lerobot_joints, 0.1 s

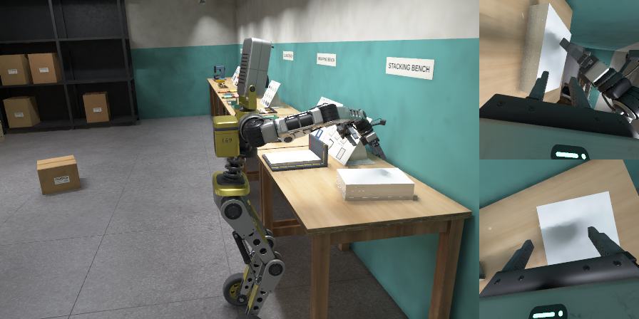R joints 105 9 -117 61 -95 65 -117, 651 -94 167, 48 -15 -86, -16 -98 8, 107. L joints 57 19 -29 70 87 -77 28, 589 51 203, 19 -85 -49, -8 -51 86, 41. Torso joints 403. Base. Camera -163 -1706 700, 9 95 -30, 99 -10 -4
{"right_j1.pos": 104.7, "right_j2.pos": 8.8, "right_j3.pos": -116.6, "right_j4.pos": 60.5, "right_j5.pos": -94.6, "right_j6.pos": 65.5, "right_j7.pos": -116.8, "right_grip.pos": 97, "left_j1.pos": 56.7, "left_j2.pos": 19.3, "left_j3.pos": -29.1, "left_j4.pos": 70.4, "left_j5.pos": 87.2, "left_j6.pos": -77.3, "left_j7.pos": 28.2, "left_grip.pos": 37, "t1.pos": 402.8, "forward.pos": 0.0, "left.pos": 0.0, "turn_left.pos": 0.0}

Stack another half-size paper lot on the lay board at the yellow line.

{"right_j1.pos": 101.8, "right_j2.pos": 7.8, "right_j3.pos": -117.6, "right_j4.pos": 59.7, "right_j5.pos": -96.4, "right_j6.pos": 63.2, "right_j7.pos": -115.1, "right_grip.pos": 97, "left_j1.pos": 54.4, "left_j2.pos": 17.8, "left_j3.pos": -29.7, "left_j4.pos": 68.2, "left_j5.pos": 86.3, "left_j6.pos": -75.0, "left_j7.pos": 25.0, "left_grip.pos": 37, "t1.pos": 402.7, "forward.pos": 0.0, "left.pos": 0.0, "turn_left.pos": 0.0}
